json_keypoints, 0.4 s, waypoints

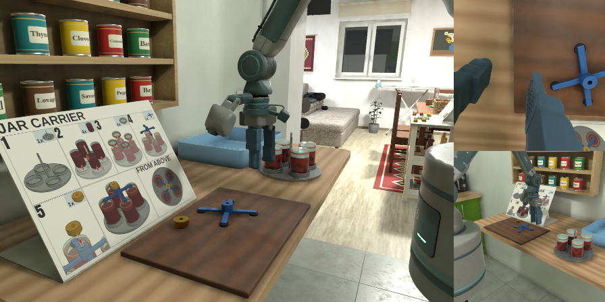R 532 -133 109, -1 0 -100, 40 92 -1, 48. Base. Camera 346 700 361, 29 -92 -25, -95 -30 0
{"arm": {"points": [533.5, -132.7, 228.7, 518.5, -164.1, 108.9, 545.9, -101.7, 108.5]}, "base": [0.0, 0.0, 0.000]}

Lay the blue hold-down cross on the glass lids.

{"arm": {"points": [584.8, -3.9, 194.6, 567.1, -29.9, 74.7, 600.7, 22.4, 74.6]}, "base": [0.0, 0.1, 0.000]}
